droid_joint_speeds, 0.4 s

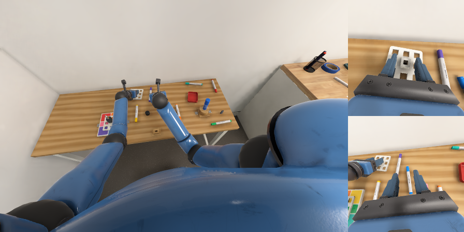R joints -25 14 110 -21 -76 -159, 624 -50 159, 78 -1 -62, -1 -100 0, 40. L joints -5 37 52 17 -38 159, 808 116 39, 75 -24 -62, -30 -95 0, 48. Torso joints 650. Base. Camera 96 -18 740, 50 -14 -86, -27 -96 0

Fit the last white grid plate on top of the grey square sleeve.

[0.00, 0.00, 0.00, 0.00, 0.00, 0.00, 0.57, 0.00, 0.07, -0.21, 0.04, 0.13, -0.05, 0.49, 0.000, 0.000, 0.000, 0.000]
